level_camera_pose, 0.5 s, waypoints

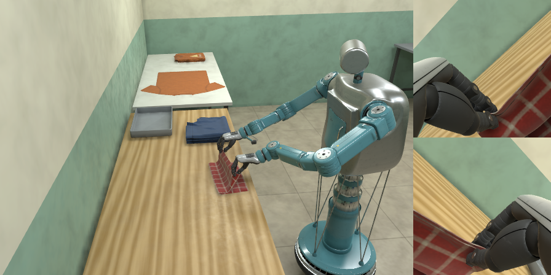R 63 920 1600, -45 89 -4, -89 -46 -7, 0, tips 15 38 126, 20 52 126, 4 52 126. L 120 919 1383, -46 89 -3, 88 46 7, 0, tips 15 -37 126, 22 -50 126, 4 -48 126. Base. Camera 1018, -1 46 89, 100 2 0
R516730650455589496411454493000t500500500i500500500m500500500 L530730596454589497588546507000t500500500i500500500m500500500 B500500500

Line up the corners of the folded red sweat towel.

R522736651436577495423436494000t502520493i499487495m500495498 L537736596436576495576565506000t502480493i498510496m501506496
